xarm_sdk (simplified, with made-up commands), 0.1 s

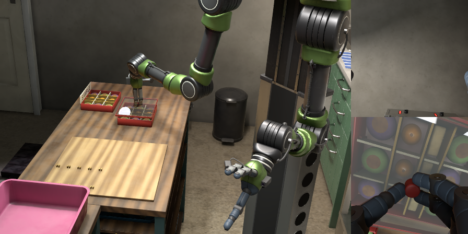R 126 -709 79, -4 0 -100, 34 94 -2, 6, tips 0 -12 145, 12 12 146, -12 11 147. L 531 383 363, 94 34 0, 0 0 -100, 126, tips 0 75 145, 12 -74 147, -12 -74 147. Base. Camera 1175 1027 1023, -53 -72 -45, -81 58 3
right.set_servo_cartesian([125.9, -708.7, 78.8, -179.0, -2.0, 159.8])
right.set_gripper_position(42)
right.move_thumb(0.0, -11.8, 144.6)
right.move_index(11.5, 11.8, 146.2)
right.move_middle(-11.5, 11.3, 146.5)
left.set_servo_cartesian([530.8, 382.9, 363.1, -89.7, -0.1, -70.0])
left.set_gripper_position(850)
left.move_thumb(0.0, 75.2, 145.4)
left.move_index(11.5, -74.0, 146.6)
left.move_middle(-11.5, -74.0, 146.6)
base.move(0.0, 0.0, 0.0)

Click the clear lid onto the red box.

right.set_servo_cartesian([125.7, -708.9, 74.0, -179.6, -2.5, 160.3])
right.set_gripper_position(0)
right.move_thumb(0.0, 2.9, 138.0)
right.move_index(11.5, 0.7, 141.5)
right.move_middle(-11.5, -0.2, 141.8)
left.set_servo_cartesian([530.7, 382.7, 363.2, -89.7, -0.1, -70.0])
left.move_index(11.5, -74.1, 146.5)
left.move_middle(-11.5, -74.1, 146.5)
base.move(-0.2, 0.1, 0.0)
